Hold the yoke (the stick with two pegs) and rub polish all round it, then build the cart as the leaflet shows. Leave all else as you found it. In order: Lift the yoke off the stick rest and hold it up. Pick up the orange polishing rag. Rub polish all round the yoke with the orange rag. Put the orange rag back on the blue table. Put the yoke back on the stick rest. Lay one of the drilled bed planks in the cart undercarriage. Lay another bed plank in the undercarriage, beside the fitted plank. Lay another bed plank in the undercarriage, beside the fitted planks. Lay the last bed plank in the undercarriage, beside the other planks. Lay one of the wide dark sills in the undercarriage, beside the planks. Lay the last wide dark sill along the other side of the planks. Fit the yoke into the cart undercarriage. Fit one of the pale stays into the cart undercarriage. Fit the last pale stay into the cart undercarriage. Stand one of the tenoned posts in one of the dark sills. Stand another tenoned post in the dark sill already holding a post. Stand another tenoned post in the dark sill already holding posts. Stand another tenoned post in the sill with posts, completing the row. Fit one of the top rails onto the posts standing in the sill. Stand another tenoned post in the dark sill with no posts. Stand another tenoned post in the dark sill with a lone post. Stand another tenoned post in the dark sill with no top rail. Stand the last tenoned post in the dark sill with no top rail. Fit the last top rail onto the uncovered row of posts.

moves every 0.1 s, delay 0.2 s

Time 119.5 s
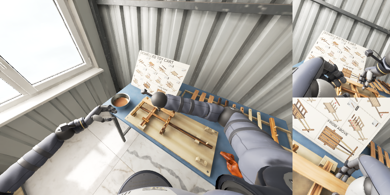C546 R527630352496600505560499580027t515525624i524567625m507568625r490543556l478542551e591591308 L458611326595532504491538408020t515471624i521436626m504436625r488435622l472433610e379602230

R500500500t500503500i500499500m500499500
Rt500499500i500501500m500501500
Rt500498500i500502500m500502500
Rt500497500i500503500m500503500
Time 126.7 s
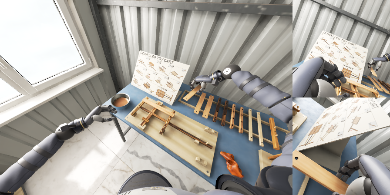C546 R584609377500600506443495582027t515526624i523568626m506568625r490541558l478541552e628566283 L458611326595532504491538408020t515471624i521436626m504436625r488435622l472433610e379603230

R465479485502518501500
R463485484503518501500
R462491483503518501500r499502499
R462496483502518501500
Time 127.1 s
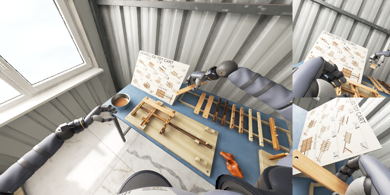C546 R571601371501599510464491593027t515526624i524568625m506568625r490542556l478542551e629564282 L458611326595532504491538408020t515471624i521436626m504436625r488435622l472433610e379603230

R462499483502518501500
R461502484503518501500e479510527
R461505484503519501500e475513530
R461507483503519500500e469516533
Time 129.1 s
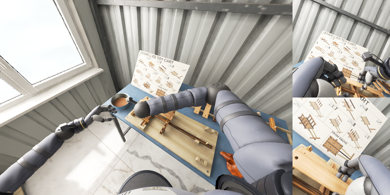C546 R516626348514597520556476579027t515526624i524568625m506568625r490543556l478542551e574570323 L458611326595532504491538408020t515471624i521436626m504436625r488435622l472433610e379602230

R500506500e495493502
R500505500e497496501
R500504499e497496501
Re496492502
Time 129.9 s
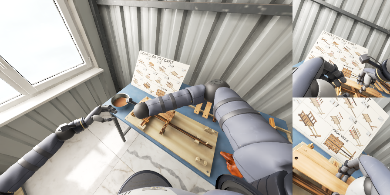C546 R516629348514597519557476579027t514526624i524568625m506568625r490543556l478542551e571566324 L458611326595532504491538408020t515471624i521436626m504436625r488435622l472433610e379603230

Rt500498500i500502500m500502500
Rt500497500i500503500m500503500
Rt500496500i500504500m500504500
Rt500496500i500504500m500504500r500498504l500498504
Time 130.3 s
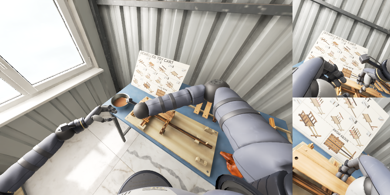C546 R516629348514597519557476579032t514523624i524570625m507570625r490543556l478542551e571567324 L458611326595532504491538408020t515471624i521436626m504436625r488435622l472433610e379603230

Rt501497500m500503500l500499503
Rr500498507l501498506
Rr500500504l501499504
R500498500r500500504l500500503
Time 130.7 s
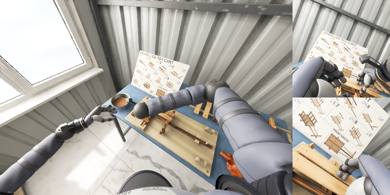C546 R516629348514597519557476579040t515519625i524574625m507574625r490541560l478540555e571567324 L458611326595532504491538408020t515471624i521436626m504436625r488435622l472433610e379603230

R500492500l500500502e498489502
R500485500r500500502e497480503
R500480500r500500502e498475503
R500480500l501500501e497474502
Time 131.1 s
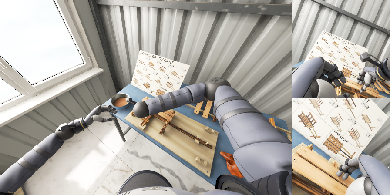C546 R516626348514597519557476579040t515519625i524574625m507574625r490541565l478539559e571562324 L458611326595532504491538408020t515471624i521436626m504436625r488435622l472433610e379603230

R500487500r500499501e497482501 Le500500500
hold
hold
hold
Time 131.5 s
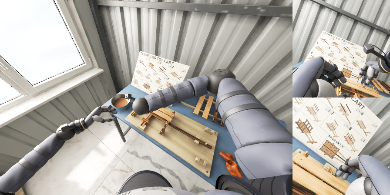C546 R516620348514597519557476579040t515519625i524574625m507574625r490540566l479539560e570555325 L458611326595532504491538408020t515471624i521436626m504436625r488435622l472433610e379603230

R514488503499494499500e516478497 Le500500501
R529477507498488499500e537462491
R539474510498485500500e555466482
R543477511497483500500
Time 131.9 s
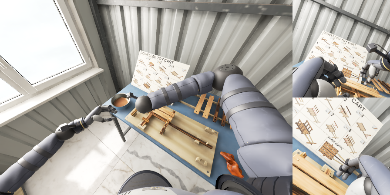C546 R522616349514597519550477584040t515519625i524574625m507574626r490540566l479539560e578547323 L459611326595532504491538408020t515471624i521436626m504436625r488435622l472433610e380603230

R543480512496482500500
R542482512497482500500
R542485512497481499500
R542487512497481499500
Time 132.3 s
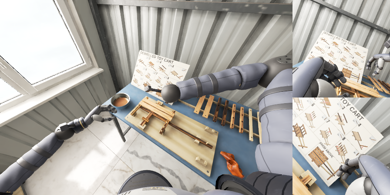C546 R540606354509598517526481595040t515519625i524574625m507574626r490540566l479539560e605539309 L458610326595532504491538408020t515471624i521436626m504436625r488435622l472433610e379602230

R542488512497482500500
R541490511497482500500
R541492511497481499500e530506457
R541495512497481499500
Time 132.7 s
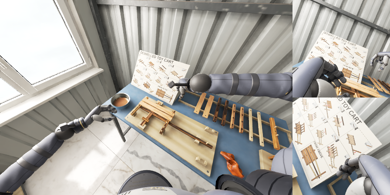C546 R558601359505599514498486599040t515519625i524574625m507574626r490540566l479539560e625541288 L458610326595532504491538408020t515471624i521436626m504436625r488435622l472433610e379602230

R541497512497482500500
R541500512497482500500
R541502513498481500500
R541505512498481499500
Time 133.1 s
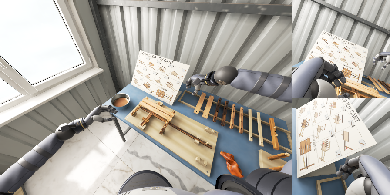C546 R575600364502599510471491595040t515519625i524574625m507574626r490540566l479539560e633545275 L458611326595532504491538408020t515471624i521436626m504436625r488435622l472433610e379603230

R540512511497481499500
R538518511497481499500
R534525511497481499500
R530532509497481499500
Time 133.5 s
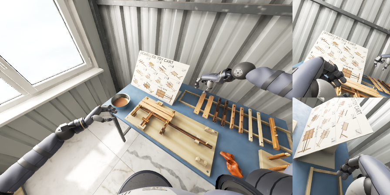C546 R593605369500600506446495584040t515519625i524574625m507574626r490540566l479539560e634547273 L458611326595532504491538408020t515471624i521436626m504436625r488435622l472433610e379602230

R523539507497482500500e490508522
R517544505497483500500e487509526
R510539503498485499500
R505530502499489499500
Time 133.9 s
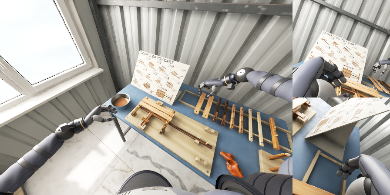C546 R604623372499600500423499564040t515519625i524574625m507574626r490540566l479539560e629551283 L458611326595532504491538408020t515471624i521436626m504436625r488435622l472433610e379602230

R502517501
R500505500500498500500
hold
hold
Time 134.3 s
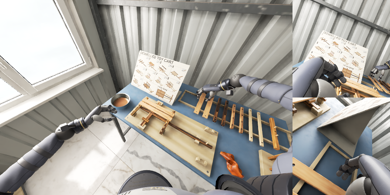C546 R605630373500600500419500558040t515519625i524574625m507574626r490540566l479539560e627554288 L458611326595532504491538408020t515471624i521436626m504436625r488435622l472433610e379602230

R500510500
R500521500
R500522500
R500517500
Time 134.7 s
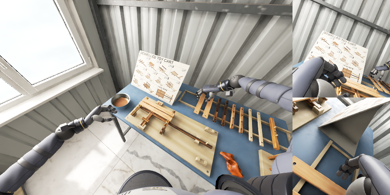C546 R605635373500600500419500558040t515519625i524574625m507574626r490540566l479539560e626556289 L458611326595532504491538408020t515471624i521436626m504436625r488435622l472433610e379602230

R500509499
hold
hold
Rt500505500i500495500m500495500
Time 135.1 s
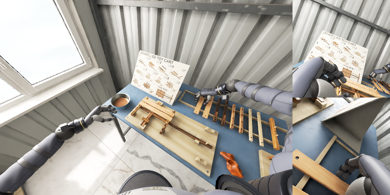C546 R605639373500600500419500558040t515519625i524574625m507574626r490540566l479539560e625558290 L458611326595532504491538408020t515471624i521436626m504436625r488435622l472433610e379602230

hold
Rt500505500i500495500m500494500
Rt500505500i500495500m500494500
Ri500494500m500494500
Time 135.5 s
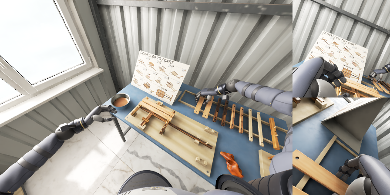C546 R605639372500600500419500558031t515524625i524569625m507569626r490540566l479539560e625558290 L458611326595532504491538408020t515471624i521436626m504436625r488435622l472433610e379602230

Rt500502499i499499499m500499499
Rt500508498i499498499m500498498r500500499l500500499
Rt501513497i499496499m499496498r500500497l500500497
R500498500t501513497i499494499m499494498
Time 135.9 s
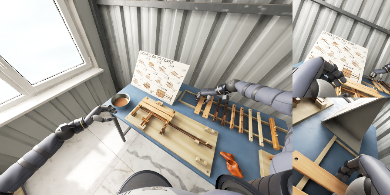C546 R605639373500600500419500558028t515525624i524568625m507568625r490540566l479539559e625558290 L458611326595532504491538408020t515471624i521436626m504436625r488435622l472433610e379602230

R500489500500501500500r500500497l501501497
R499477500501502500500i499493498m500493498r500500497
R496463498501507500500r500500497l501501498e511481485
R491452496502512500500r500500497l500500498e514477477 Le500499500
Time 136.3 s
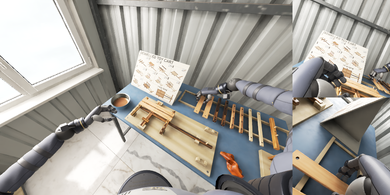C546 R605632372500600500420500560027t515525624i523567625m506567625r490540562l479540555e626556288 L458611326595532504491538408020t515471624i521436626m504436625r488435622l472433610e379602230

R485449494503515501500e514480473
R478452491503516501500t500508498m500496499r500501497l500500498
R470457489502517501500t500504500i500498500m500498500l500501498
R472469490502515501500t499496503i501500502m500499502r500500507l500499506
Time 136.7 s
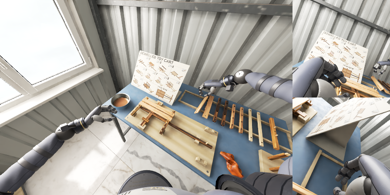C546 R597610370500600505436496577009t516537621i523561624m506560623r490540558l479540553e632548277 L458611326595532504491538408020t515471624i521436626m504436625r488435622l472433610e379602230

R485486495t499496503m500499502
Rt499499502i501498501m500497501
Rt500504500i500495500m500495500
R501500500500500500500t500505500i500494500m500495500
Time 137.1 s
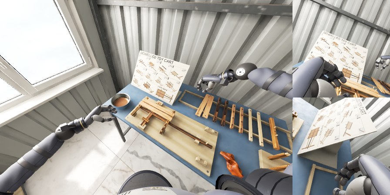C546 R591604368500600507444495583011t515534624i524561626m506559625r490540565l478539559e634547272 L458611326595532504491538408020t515471624i521436626m504436625r488435622l472433610e379602230

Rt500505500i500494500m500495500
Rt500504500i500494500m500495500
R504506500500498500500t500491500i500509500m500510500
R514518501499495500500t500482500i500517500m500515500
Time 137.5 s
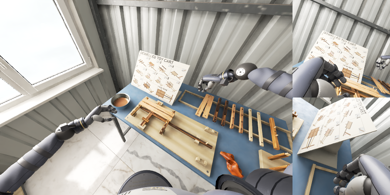C546 R592604368500600507444495583000t515540625i524553626m506552625r490540566l478539559e634547272 L458611326595532504491538408020t515471624i521436626m504436625r488435622l472433610e379602230

R521530501498492500500t500481500i500519500m500519500
R523537501497489500500i500512500m500513500
R523539501497487500500
R521540501497487499500i500502499
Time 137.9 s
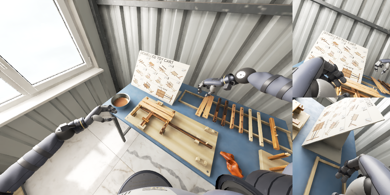C546 R600618368499600503433497574038t515520625i524573626m506573625r490540566l478539559e633549275 L458611326595532504491538408020t515471624i521436626m504436625r488435622l472433610e379602230

R517537500498489499500
R512530500499492500500
R507522500500496500500e495506510
R502515500
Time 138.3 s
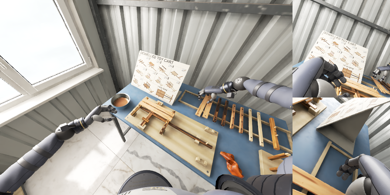C546 R607632368499600500423500564040t515519625i524574625m506574625r490540566l478539559e630554282 L458611326595532504491538408020t515471624i521436626m504436625r488435622l472433610e379602230

R500508500
R498504501
R497502503
R496503503
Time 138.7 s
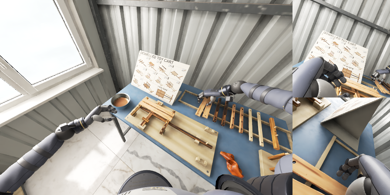C546 R607636368500600500423500563042t515518625i524574625m506574625r490540566l478539559e629555284 L458611326595532504491538408020t515471624i521436626m504436625r488435622l472433610e379602231

R495503503
R495504503t500504500
R495504504t500506499
R494505504t500507499
